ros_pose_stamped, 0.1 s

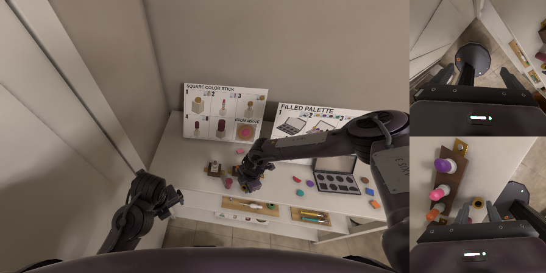R 429 -187 861, 0 0 -100, -93 -36 0, 40. L 285 131 1014, 0 0 -100, 53 -85 0, 110. Base. Camera 129 -1 1634, 61 -1 -80, -1 -100 0
right_pose: {position: {x: 0.4293, y: -0.1872, z: 0.8613}, orientation: {x: -0.824, y: 0.566, z: -0.001, w: 0.000}}
right_gripper: {position: 0.0403}
left_pose: {position: {x: 0.2846, y: 0.1310, z: 1.0144}, orientation: {x: 0.961, y: 0.275, z: -0.002, w: 0.002}}
left_gripper: {position: 0.1100}
base: {forward: 0.0000, left: 0.0000, turn_left: 0.000}

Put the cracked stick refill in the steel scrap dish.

right_pose: {position: {x: 0.4286, y: -0.1875, z: 0.8901}, orientation: {x: -0.824, y: 0.566, z: 0.000, w: 0.000}}
left_pose: {position: {x: 0.2844, y: 0.1310, z: 1.0144}, orientation: {x: 0.961, y: 0.275, z: -0.002, w: 0.002}}
base: {forward: 0.0002, left: 0.0001, turn_left: 0.000}
